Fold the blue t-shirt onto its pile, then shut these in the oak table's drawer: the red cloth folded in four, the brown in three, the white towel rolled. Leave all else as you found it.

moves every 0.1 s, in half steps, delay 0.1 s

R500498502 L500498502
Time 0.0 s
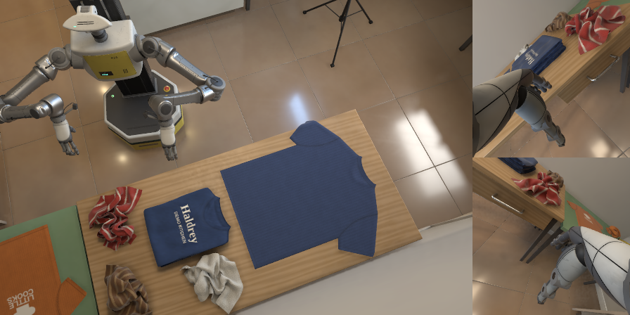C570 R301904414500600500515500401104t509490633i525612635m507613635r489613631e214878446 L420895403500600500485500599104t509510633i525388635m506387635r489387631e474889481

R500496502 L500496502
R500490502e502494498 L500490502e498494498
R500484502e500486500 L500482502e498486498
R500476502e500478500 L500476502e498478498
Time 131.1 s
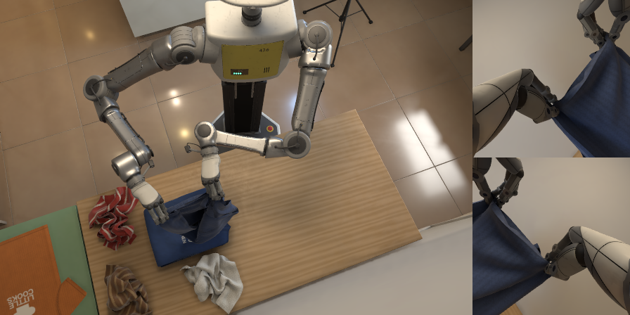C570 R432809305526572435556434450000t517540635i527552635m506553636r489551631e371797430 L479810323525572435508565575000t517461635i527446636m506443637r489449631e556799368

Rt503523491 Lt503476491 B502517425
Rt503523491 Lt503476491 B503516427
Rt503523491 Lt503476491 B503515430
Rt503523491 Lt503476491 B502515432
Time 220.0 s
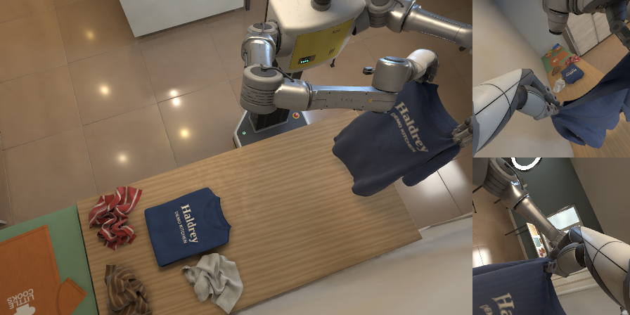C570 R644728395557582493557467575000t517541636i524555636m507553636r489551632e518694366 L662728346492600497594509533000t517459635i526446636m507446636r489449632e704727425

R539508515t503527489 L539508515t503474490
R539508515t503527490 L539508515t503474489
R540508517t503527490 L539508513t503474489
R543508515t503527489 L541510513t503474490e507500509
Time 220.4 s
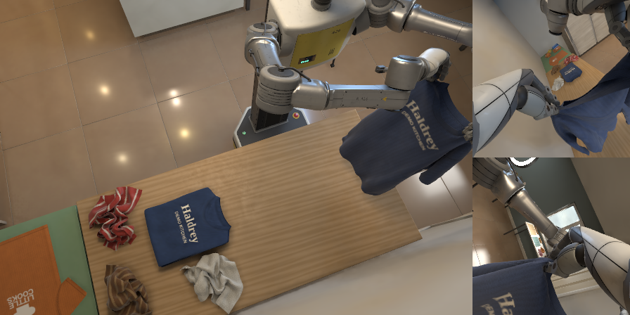C570 R654731398557582493557466575000t517541635i524555636m507553636r489551632e528694366 L672730349491600497594509533000t517459635i526446636m507446636r489449632e707729429

R543510515t503526489 L541510515t503474490
R541508515500502500500t503526489 L541508515t503474490
R541508515t503526489 L541506515t503474490
R533508512t503527489 L533506512t503474490
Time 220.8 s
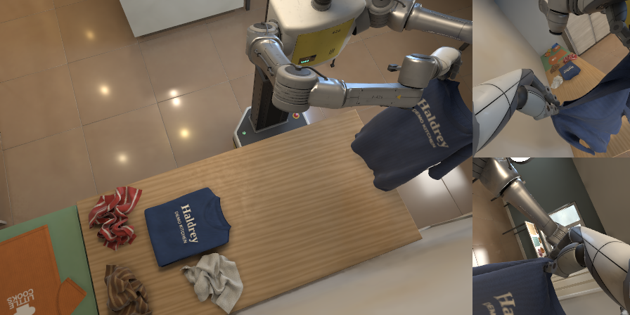C570 R665733400557582493558467575000t517541635i524555636m507553636r489551632e539695368 L682733352491600497594509533000t517459635i526446636m507446636r489449632e710730432

R515504508t503527490 L515504508t503474490
Rt503527490 Lt503474489
Rt503527490 L492496501500502498500t503474489
Rt503526489 Lt503474490
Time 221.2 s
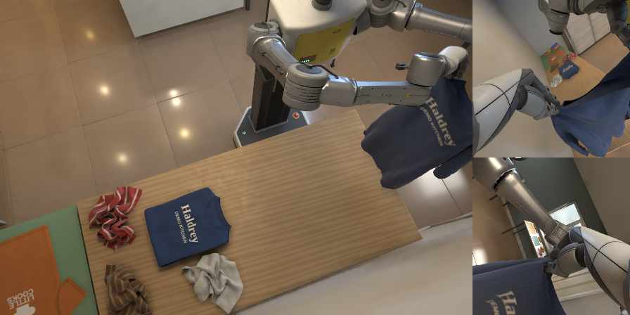C570 R670735402557582493558467574000t517541636i524555636m507553636r489551632e544695368 L687734353491600497594509533000t517459635i526446636m507446636r489449632e711730434

R496496502t503526489 Lt503474490
Rt503526489 Lt503474490
Rt503526489 Lt503474490
R498504502t503527490 L498504504t503474490
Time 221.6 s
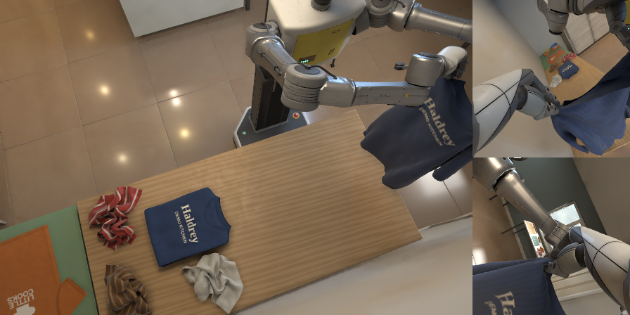C570 R670734402557582493558467574000t517541635i524555636m507553636r489551632e544695368 L687734353492600497594509532000t517459635i526446636m507446636r489449632e711730433

R494518501t503527490e502524496 L496516503t503474490e495516493
R494534501t503527490e502542496 L494532501t503474489e495534493
R494544501t503526489e504550497 L494544501t503474489e497544494
R496546502t503526489e505550495 L496548502t503474490e499546494
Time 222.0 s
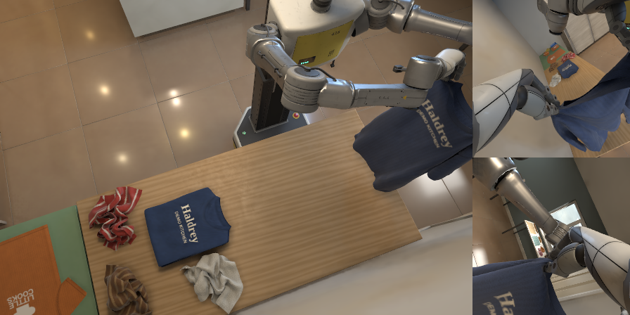C570 R670739402557582493558467574000t517541636i524555636m507553636r489551632e544700368 L687739353492600497594509532000t517459635i526446636m507446636r489449632e711734434

R498542502t503526489e505548495 L498542502t503474490e497544494
R498532504t503527489e504542498 L498532504t503474490e495536491
R496518503t503527490e502534502 L496518503t503474490e491526489
Rt503527490 Lt503474490
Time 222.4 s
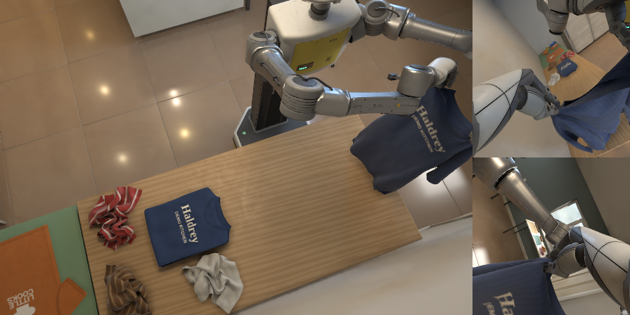C570 R670749402557582493558467574000t517541635i524555636m507553636r489551632e544709368 L687749353492600497594509532000t517459635i526446636m507446636r489449632e711743434

Rt503527489 Lt503474490
Rt503526489 Lt503474489
Rt503526489 Lt503474489
Rt503526489 Lt503474490
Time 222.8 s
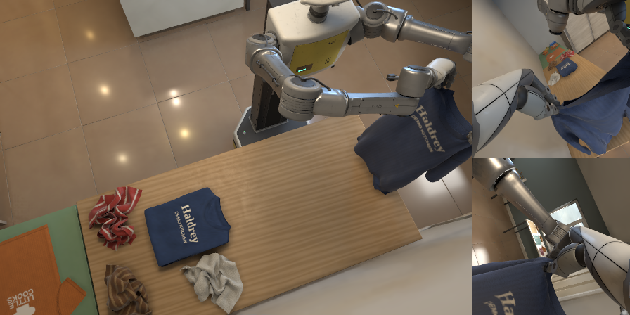C570 R670749402557582493558466574000t517541635i524555636m507553636r489551632e544710368 L687749353492600497594509532000t517459635i526446636m507446636r489449632e711745433

Rt503527489 Lt503474490
Rt503527490 Lt503474490
Rt503527490 Lt503474490
R492500503t503527490 L492500503t503474490
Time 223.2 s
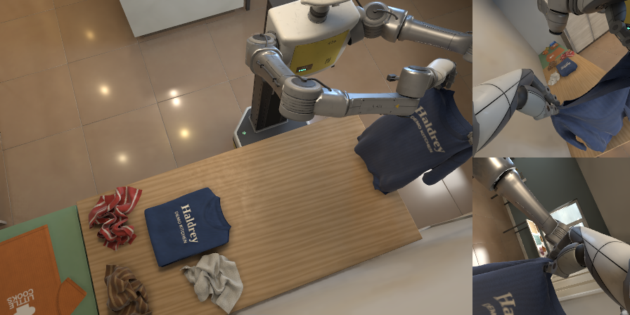C570 R670749402557582493558467574000t517541635i524555636m507553636r489551632e544710368 L687749353492600497594509532000t517459635i526446636m507446636r489449632e711745434

R482508498t503526489 L482508500500500498500t503474490
R473518493t503526489 L472516495t503474489
R467522492498500500500t503526489 L467520490502500498500t503474489
R467520492t503526489 L465520490502500496500t503474490
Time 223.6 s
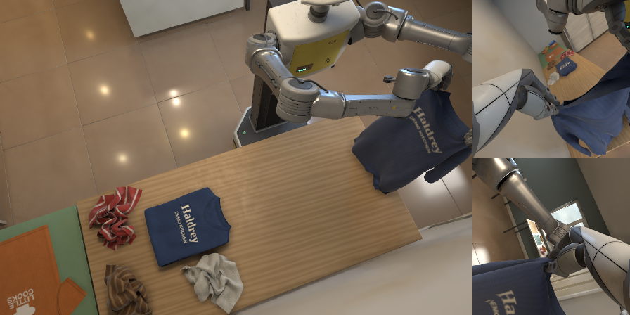C570 R667752401557582493558467574000t517541635i524555636m507553636r489551632e541712367 L684751352493600497594508532000t517459635i526446636m507446636r489449632e711746433

R467520492500500500500t503527490 L467520492t503474490
R468522494t503527490 L466520494500500498500t503474490
R467520492t503527490 L464520494500498498500t503474490
R461522489502500500500t503526489 L461520491500498496500t503474490
